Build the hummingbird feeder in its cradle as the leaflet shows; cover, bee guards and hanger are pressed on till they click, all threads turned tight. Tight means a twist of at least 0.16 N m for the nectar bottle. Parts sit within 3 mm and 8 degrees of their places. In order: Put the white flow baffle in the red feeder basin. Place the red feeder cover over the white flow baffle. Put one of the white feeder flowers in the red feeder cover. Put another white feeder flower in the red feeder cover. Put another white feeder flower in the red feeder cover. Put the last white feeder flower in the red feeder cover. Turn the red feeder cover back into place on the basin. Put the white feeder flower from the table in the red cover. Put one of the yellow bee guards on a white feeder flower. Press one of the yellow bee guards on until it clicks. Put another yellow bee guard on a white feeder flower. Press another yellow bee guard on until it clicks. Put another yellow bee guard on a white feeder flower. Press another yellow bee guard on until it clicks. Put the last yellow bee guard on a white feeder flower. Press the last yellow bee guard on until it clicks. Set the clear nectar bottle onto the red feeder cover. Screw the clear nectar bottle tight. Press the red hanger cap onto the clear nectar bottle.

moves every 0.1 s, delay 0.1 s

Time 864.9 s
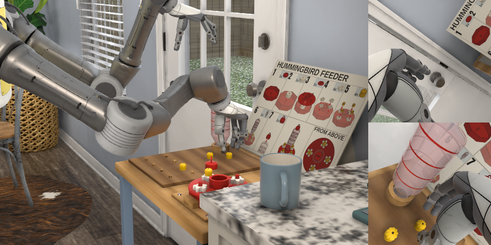C514 R529616630500600500571500570035t514525634i526577635m507576635r489543571e462576539 L507549696512595530403518483104t509510633i525388635m506387635r489387631e436580676

R499509500t501505500i500496500m500495500
R499504500t501504500i500496500m500495500
Rt501504500i500496500m500495500
Rt501504500i500495500m500495500
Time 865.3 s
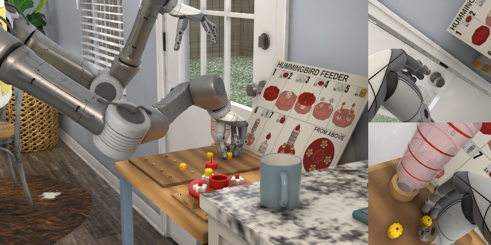C514 R529621630500600500571500571022t515532634i526571635m507570635r489543571e461578540 L507549696512595530403518483104t509510633i525388635m506387635r489387631e436580676

Rt501504500i500495500m500495500
Rt501504500i500495500m500495500
Rt501505500i500495500m500495500
Rt500500499i500495500m501500500
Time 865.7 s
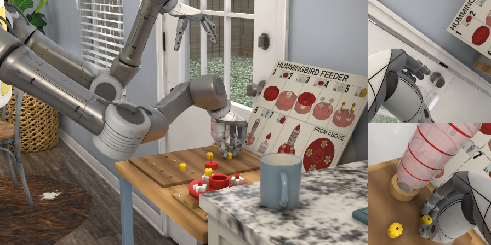C514 R529621630500600500571500570013t516536635i526565635m507564636r489543571e461578539 L507549696512595530403518483104t509510633i525388635m506387635r489387631e436580676

Rt500504499i500499500m500498499
Rt501508498i499498499m500497498r500500498
R499493500t501511497m499496498r500500497
R499485499t501509497i499497498r500500497
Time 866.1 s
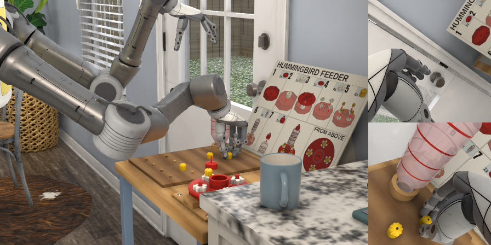C514 R529621630500600500571500570011t516536635i526564636m507563635r489543571e461578539 L507549696512595530403518483104t509510633i525388635m506387635r489387631e436580676

R498477488t501509497i499495498m500495498r500500497
R495474473t501508498r500500497e501487475
R494476459t501509498r500500497e497486463
R493482451t501510498i499494499m500494498r500501497
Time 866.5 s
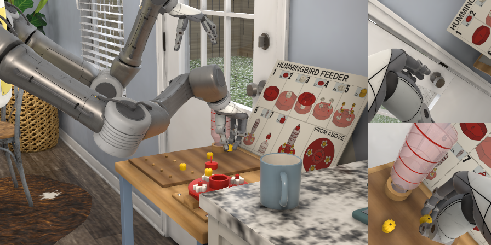C514 R528613625500600500571500570010t516537634i526564635m507563635r489544567e462574534 L507549697512595530403518483104t509510633i525388635m506387635r489387631e436580676

R493487447t501512497r500501497
R493491446t501512496i499494498r500501497
R493493446t501512496r500501497
R493494445t501512496
